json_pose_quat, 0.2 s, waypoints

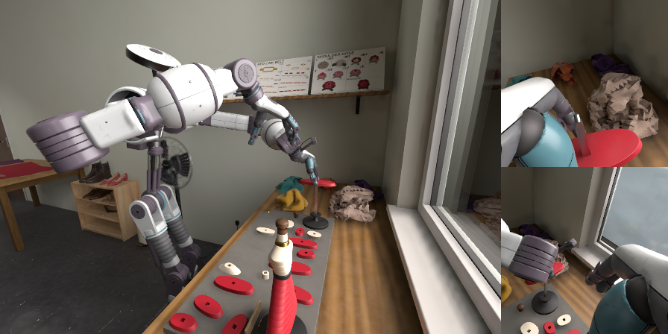R 598 -301 1270, -10 33 -94, 97 26 -1, 119, tips 21 -14 152, 30 130 154, 6 130 155. L 788 -56 1044, 37 -9 -92, -24 -97 0, 31, tips 22 -23 153, 21 -94 154, 9 -55 79. Base. Camera 639 -1113 1378, -14 96 -25, 99 14 -4
{"right": {"position": [0.598, -0.301, 1.270], "rotation": [0.141, -0.600, -0.781, -0.103], "gripper": 0.119, "thumb": [0.021, -0.014, 0.152], "index": [0.030, 0.130, 0.154], "middle": [0.006, 0.130, 0.155]}, "left": {"position": [0.788, -0.056, 1.044], "rotation": [0.022, 0.973, -0.120, 0.195], "gripper": 0.031, "thumb": [0.022, -0.023, 0.153], "index": [0.021, -0.094, 0.154], "middle": [0.009, -0.055, 0.079]}, "base": [0.000, 0.000, 0.000]}

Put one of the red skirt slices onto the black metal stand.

{"right": {"position": [0.598, -0.301, 1.269]}, "left": {"position": [0.788, -0.056, 0.996], "rotation": [0.023, 0.973, -0.120, 0.196], "gripper": 0.016, "thumb": [0.023, -0.041, 0.150], "index": [0.024, -0.076, 0.152]}}
